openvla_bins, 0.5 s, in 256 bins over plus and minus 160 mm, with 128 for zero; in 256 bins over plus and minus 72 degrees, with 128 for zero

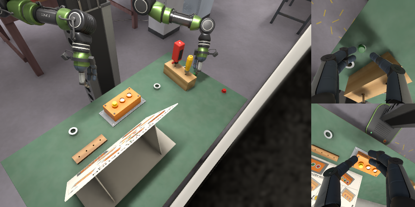R -282 -96 774, -6 61 79, 14 -78 61, 24, tips 0 -21 145, 12 20 147, -12 20 147. L 240 -198 1052, -6 61 79, -10 79 -61, 32, tips 0 25 145, 12 -24 147, -12 -24 147. Base. Camera 1604, 6 -61 -79

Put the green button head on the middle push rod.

128 128 128 128 128 128 48 128 128 128 128 128 128 128 128 128 128 128 128 128 128 128 64 128 128 128 128 128 128 128 128 128 128 128 128
